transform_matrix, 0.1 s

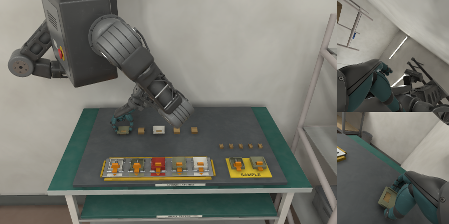R 150 116 41, 0 0 -100, -87 49 0, 54, tips 15 12 124, 24 81 125, 6 81 125, -10 40 66. L 146 147 518, -40 -20 90, -79 57 -22, 96, tips 15 12 123, 21 -106 124, 4 -106 125, -13 -107 122. Base. Camera -231 -990 873, 42 73 -54, 87 -50 0
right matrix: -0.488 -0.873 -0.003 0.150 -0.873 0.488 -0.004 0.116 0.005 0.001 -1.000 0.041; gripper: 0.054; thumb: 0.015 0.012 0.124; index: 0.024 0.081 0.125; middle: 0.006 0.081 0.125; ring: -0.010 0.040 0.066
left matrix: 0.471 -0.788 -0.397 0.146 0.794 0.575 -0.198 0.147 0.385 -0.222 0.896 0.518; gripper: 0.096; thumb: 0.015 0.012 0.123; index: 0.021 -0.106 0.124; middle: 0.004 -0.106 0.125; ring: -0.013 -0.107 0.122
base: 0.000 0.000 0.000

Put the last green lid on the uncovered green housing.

right gripper: 0.037; thumb: 0.016 0.028 0.123; index: 0.023 0.073 0.125; middle: 0.006 0.074 0.124; ring: -0.010 0.040 0.063
